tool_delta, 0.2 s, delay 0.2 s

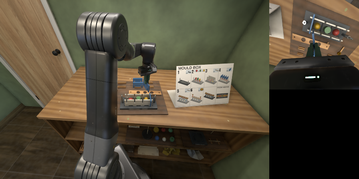R 81 461 592, 1 100 0, -92 1 -39, 5. Base. Head -34 42. Camera 1489, 0 67 74, 100 0 0

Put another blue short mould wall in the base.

R542544511500500541495 B500500500
